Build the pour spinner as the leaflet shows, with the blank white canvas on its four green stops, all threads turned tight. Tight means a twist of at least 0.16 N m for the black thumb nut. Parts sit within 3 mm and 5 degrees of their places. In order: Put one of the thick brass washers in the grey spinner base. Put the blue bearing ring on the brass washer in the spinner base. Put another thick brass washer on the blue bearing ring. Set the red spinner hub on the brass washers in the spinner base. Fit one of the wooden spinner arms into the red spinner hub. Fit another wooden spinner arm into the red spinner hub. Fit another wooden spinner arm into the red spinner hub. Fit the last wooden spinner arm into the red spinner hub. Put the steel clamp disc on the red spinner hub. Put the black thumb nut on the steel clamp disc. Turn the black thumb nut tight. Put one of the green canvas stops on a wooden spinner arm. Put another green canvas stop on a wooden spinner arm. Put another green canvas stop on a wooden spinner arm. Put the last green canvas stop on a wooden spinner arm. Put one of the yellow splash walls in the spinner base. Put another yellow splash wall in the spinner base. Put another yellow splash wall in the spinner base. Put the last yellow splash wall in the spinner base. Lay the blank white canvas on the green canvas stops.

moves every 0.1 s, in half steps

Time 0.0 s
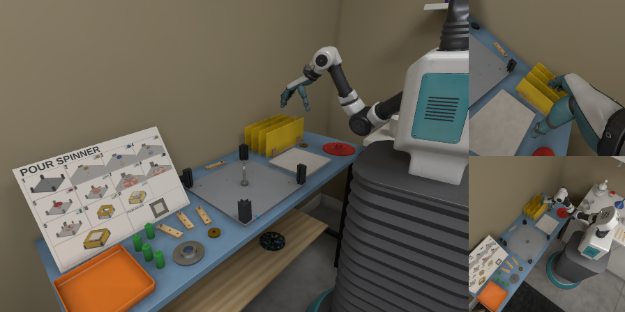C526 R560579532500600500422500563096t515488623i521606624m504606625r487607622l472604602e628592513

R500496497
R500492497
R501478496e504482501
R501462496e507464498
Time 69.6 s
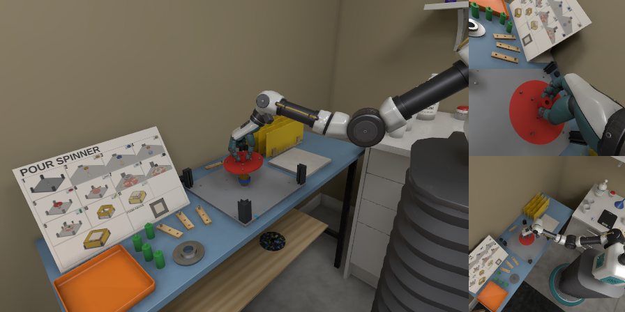C526 R502607475500600500400500501018t515530624i524563624m505564624r490543556l478542551e589566430

R503496500496500502500
R503498500495498504500
R503500500495498504500
R503500500492498504500
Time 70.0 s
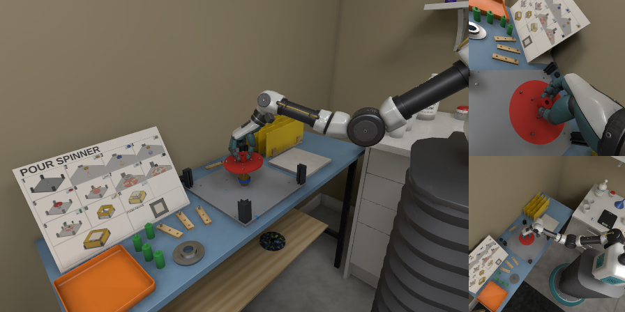C526 R502607475498600497400498500018t515530624i524563624m505564624r490543556l478542551e590566431

R503500500492498504500
R504500501494498505500
R503500500494498505500
R503500500492500504500
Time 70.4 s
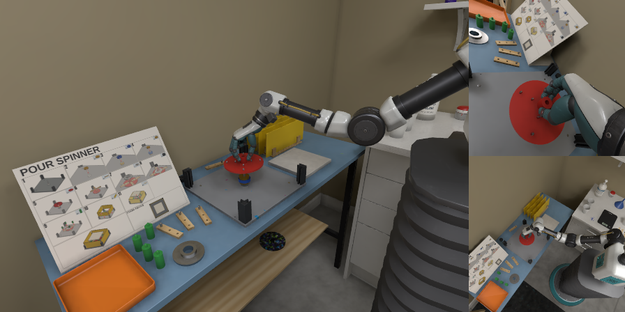C526 R503608476494599491400494499018t515530624i524563624m505564624r490543556l478542551e592567433

R501504498
R501508498
R500506497
R499500494
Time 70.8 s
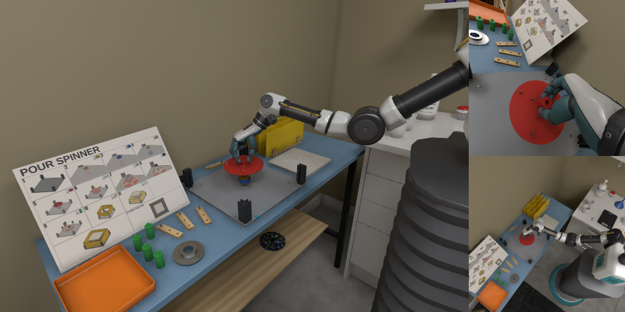C526 R503610476494599489400493499018t515530624i524563624m505564624r490543556l478542551e592567434

Rt502533485m500487495
R504496495
R504496498
R504498501
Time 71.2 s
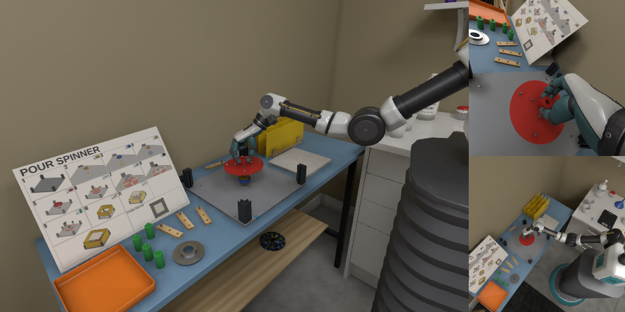C526 R503610475493599489400493499018t513531624i524563625m506565625r490543556l478542551e592567434

Rt504531486m500484493
R500496500
hold
R498496496
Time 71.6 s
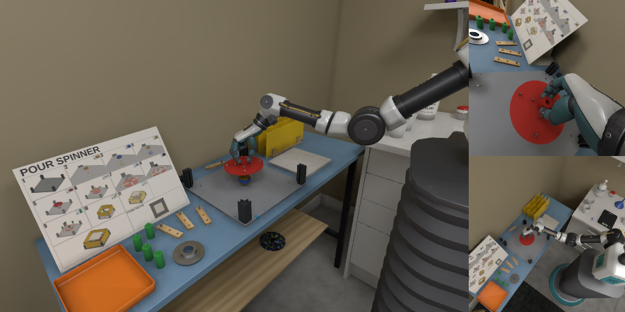C526 R503611476493599489400493499018t513531624i524563625m506566625r490543556l478542551e592567434

R501498496
R501500496
Rt506531486
hold
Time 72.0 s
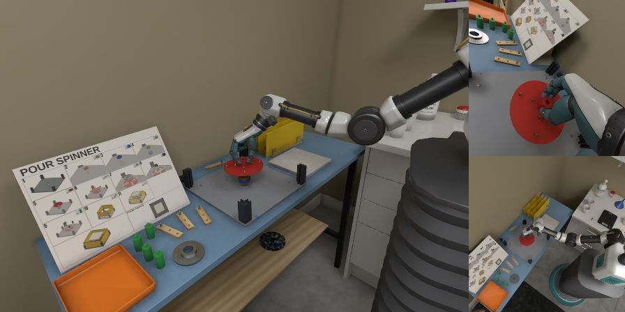C526 R503611476493599489400493499018t513531624i524563625m506566625r490543556l478542551e592567434

hold
R502520497
R502544497
R502548497
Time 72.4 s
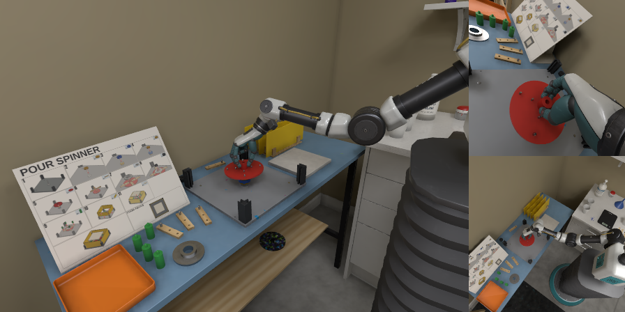C526 R503616476494599489400494499018t514531624i524564625m506565625r490543556l478542551e592567434

R500532497
R500514497
R500502497
hold
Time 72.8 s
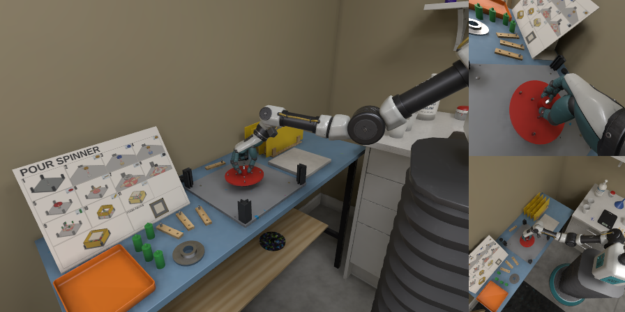C526 R503621476493599489400493499018t515531624i524563625m506565624r490543556l478542551e592566435

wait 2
Rt502517495i498492498m500492498
Rt499500500i500499500m500500501
Rt500498500i500502500m500502500
Rt500497500i500504500m500504500
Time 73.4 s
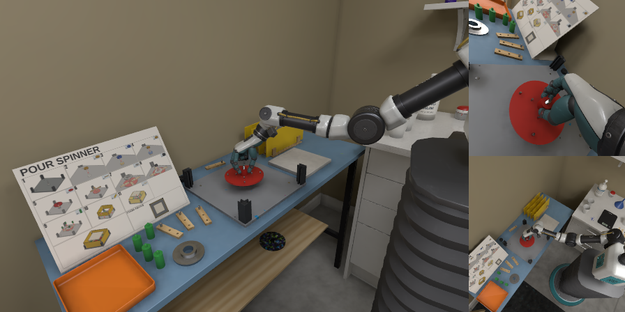C526 R503621476493599489400493499022t515528624i524564625m506566625r490543556l478542551e592566435

Rt500491499i500510500m500509499r500499502l500499501
Rt500491500i500509500m500509500r500499504l500500503
Rt500494500i500505500m500504500l500499504
R502498497r500499507
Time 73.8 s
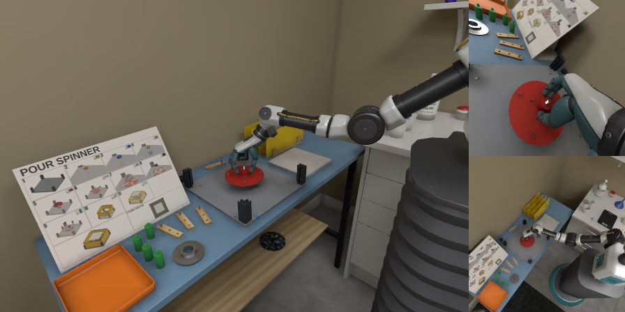C526 R503621476493599489400493499038t515521624i524574625m506575625r490542559l478541554e592566435

R502480497r500499505l501498505
R504448498r500499505l501498503
R514424508500506500500l501499503
R534424525501514498500
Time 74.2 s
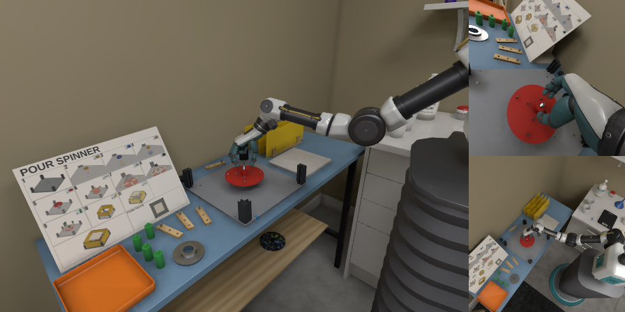C526 R504612476493599489400493501038t515520624i524573625m506573625r490540565l479539558e593568434

R558440542502524497500t500504500i500496500m500496500l500500502
R573460556501532498500l500500501
R580480561501536498500t500504500
R580492563502536497500t501507499i500498500m500498500
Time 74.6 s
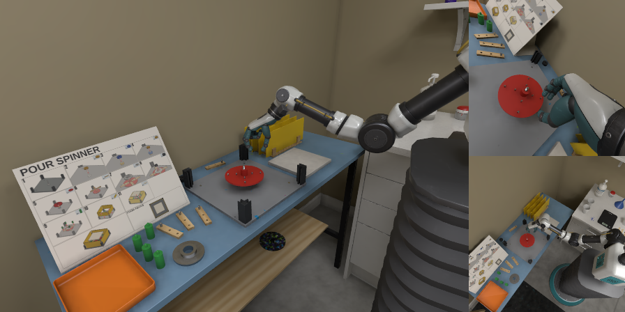C526 R518604488492599492403494522031t515523624i524570625m506570625r490540566l479539559e603575437

R580496563502536497500t500501500
R583498563502536497500t501508498i499496499m500496499r500500499l500500499
R581496562502536497500t500498500i500501500m501501500r500500501l501500500
R581496562502536497500t500506499i500498499m500497499r500500499l500500499
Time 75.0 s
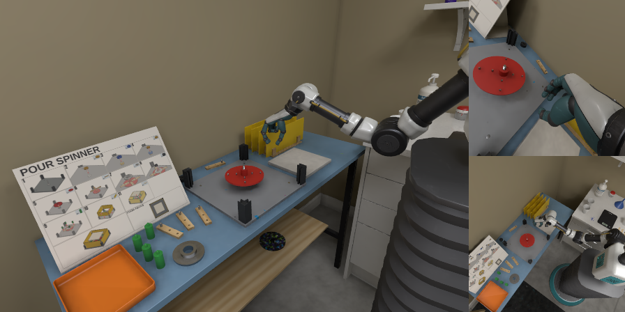C526 R535604502493600495412496547023t516529623i523567624m506567624r490540566l479539559e617580442

R580496563502536497500t499496501i500502501m500502501r500500501l500500501
R578498562501536496500i500501501m500501501
R580498563501538496500
R581498562501536496500
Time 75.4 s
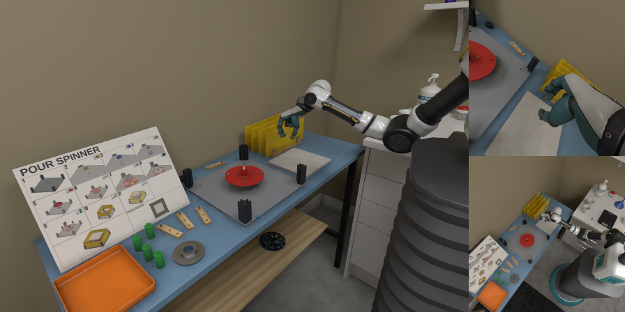C526 R552604516494600498427497569028t515526624i523569625m506569625r490540566l478539560e629580448

R576496558502534497500
R570496553502532497500
R550496537500522497500
R522496514498510499500
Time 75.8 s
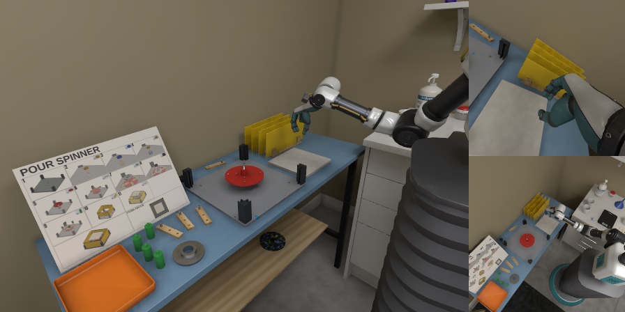C526 R567604527496600499444498583028t515525624i523569626m506569625r490540566l478539560e638578454

R504496501
hold
hold
hold
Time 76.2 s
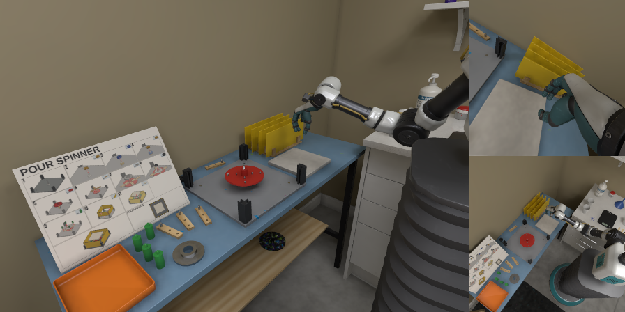C526 R567604528496600499445499584028t515525624i523569626m506569625r490540566l478539560e639578454

B500500501
B504501508
B511502521
B519504536
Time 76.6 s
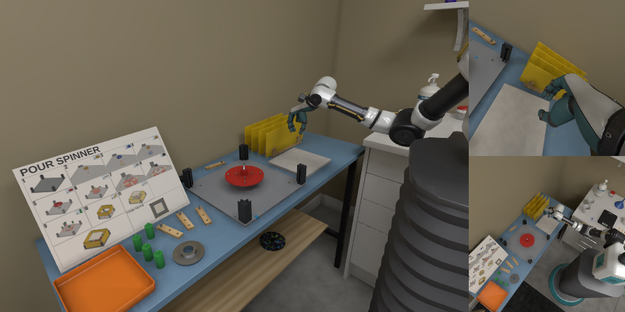C526 R559603526495600499442498581028t515525624i523569626m506569625r490540566l478539560e634578455

R490500500501500498500 B526506549
B532508560
B536510568
B538510573
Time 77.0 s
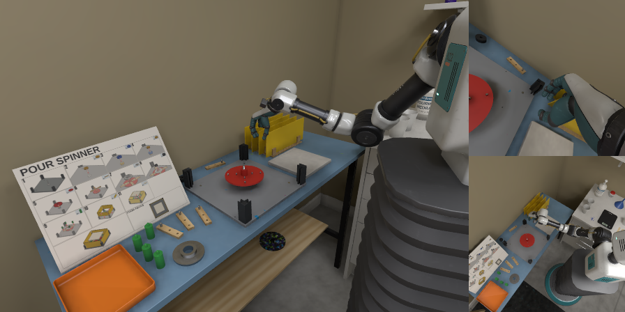C526 R515604514496600498428498569028t515525624i523569626m506569625r490540566l478539560e605578458

B538510574
B537510570
B533509564
B529508556
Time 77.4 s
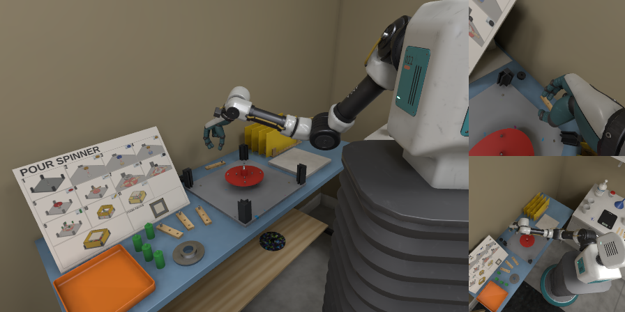C526 R471604492497600498415499553028t515525624i523569626m506569625r490540566l478539560e571578456

B523506544
B517504529
R495496486 B509503514
hold
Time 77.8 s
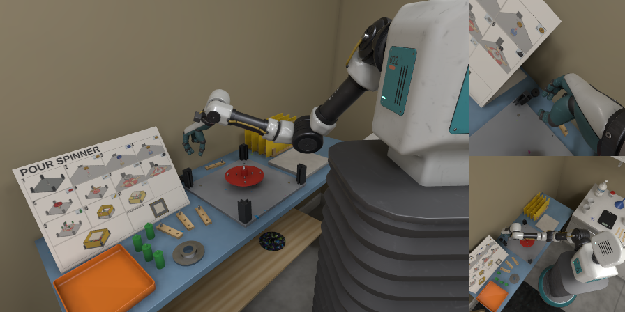C526 R457604483497600497411499546028t515525624i523569626m506569625r490540566l478539560e554579451

hold
hold
hold
hold
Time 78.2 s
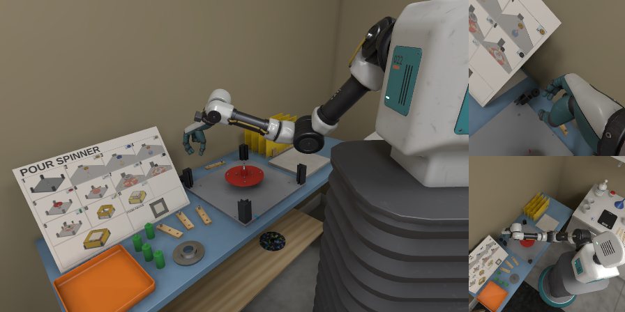C526 R458603482497600497411498546028t515525624i523569626m506569625r490540566l478539560e554579450

hold
hold
hold
hold
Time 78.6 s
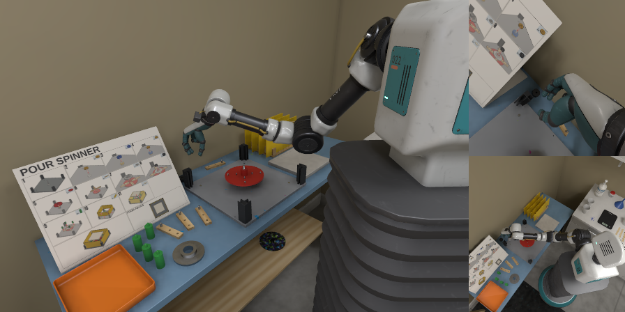C526 R458603482497600497411498546028t515525624i523569626m506569625r490540566l478539560e554579450

hold
R507518525501510498500
R517536552501522498500
R524548572501528498500
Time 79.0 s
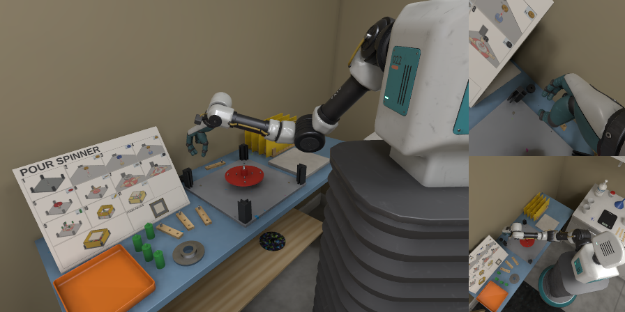C526 R460608490497600498417499555028t515525624i523569626m506569625r490540566l478539560e555579452

R525552578501530498500
R527554579501532496500
R527556579501532496500
R527554579502532497500
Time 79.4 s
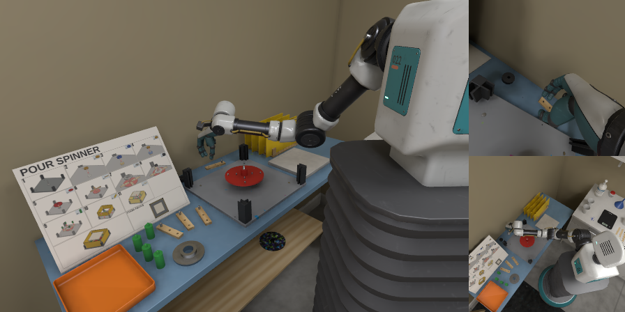C526 R467620507499600498431501573028t515525624i523569626m506569625r490540566l478539560e557577456

R528552577502532497500
R525548570501528498500
R519538559501522498500
R512522531501514498500
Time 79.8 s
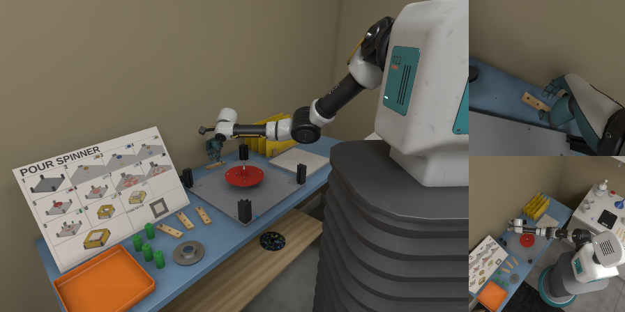C526 R472629522501600498446502584028t515525624i523569626m506569625r490540566l478539560e554574458

hold
R498500496
hold
hold
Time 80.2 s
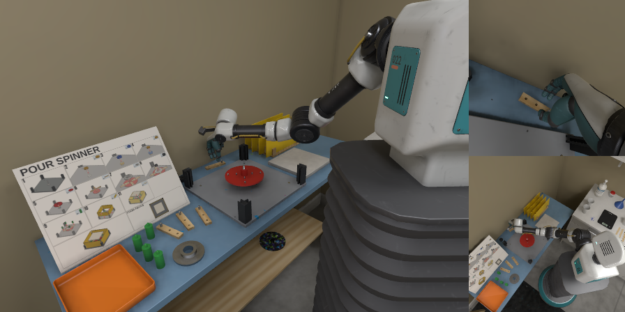C526 R472629522501600499447501585028t515525624i523569626m506569625r490540566l478539560e553573458

hold
hold
R498502496
R496504495
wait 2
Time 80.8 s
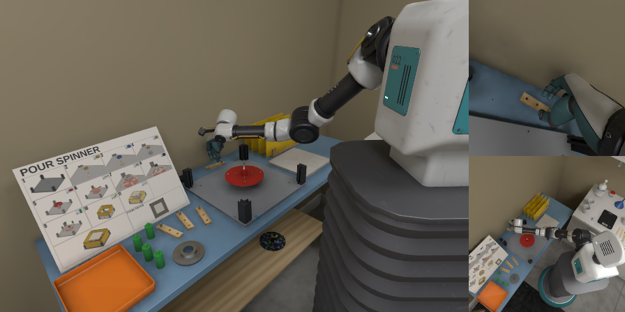C526 R472630522501600499447501585028t515525624i523569626m506569625r490540566l478539560e553573458

R498502496
R498516496500498500500
R499532494
R501536496
